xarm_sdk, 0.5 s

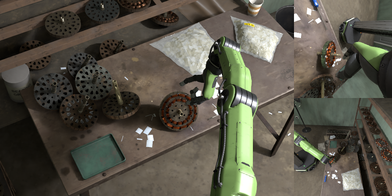R 271 -697 169, 80 13 -58, -53 60 -60, 35, tips 15 12 124, 15 81 125, 6 43 74, -10 40 66. Camera 177 244 1447, 14 -56 -82, -96 -28 3
arm.set_servo_cartesian([271.1, -697.2, 169.2, -134.2, 33.8, -109.1])
arm.set_gripper_position(309)
arm.move_thumb(15.0, 12.0, 124.4)
arm.move_index(15.4, 80.6, 125.3)
arm.move_middle(6.0, 43.4, 74.4)
arm.move_ring(-9.9, 40.3, 66.3)

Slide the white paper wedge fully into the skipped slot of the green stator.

arm.set_servo_cartesian([271.2, -697.3, 115.0, -134.2, 33.9, -109.0])
arm.set_gripper_position(311)
arm.move_thumb(15.0, 11.9, 124.4)
arm.move_index(15.4, 80.8, 125.3)
arm.move_middle(6.0, 43.7, 74.8)
arm.move_ring(-9.9, 40.3, 66.6)
